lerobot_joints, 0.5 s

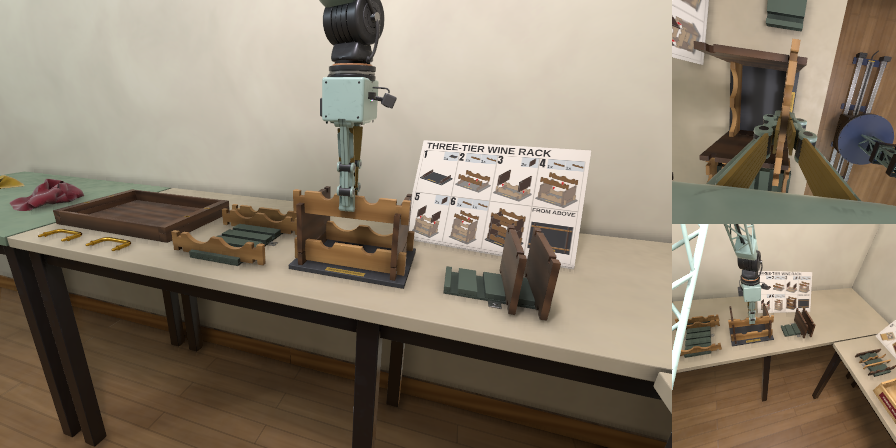R joints 22 47 98 0 35 67, 782 -308 175, 0 0 -100, -100 -2 0, 11. Torso joints 235. Base. Camera 80 -531 377, 89 32 -33, 34 -94 1
{"j1.pos": 22.3, "j2.pos": 47.0, "j3.pos": 98.1, "j4.pos": 0.2, "j5.pos": 34.8, "j6.pos": 66.7, "grip.pos": 6, "t1.pos": 235.0, "forward.pos": 0.0, "left.pos": 0.0, "turn_left.pos": 0.0}

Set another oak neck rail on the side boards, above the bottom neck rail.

{"j1.pos": 22.3, "j2.pos": 47.1, "j3.pos": 98.1, "j4.pos": 0.1, "j5.pos": 34.8, "j6.pos": 66.7, "grip.pos": 18, "t1.pos": 235.0, "forward.pos": 0.1, "left.pos": 0.1, "turn_left.pos": 0.0}
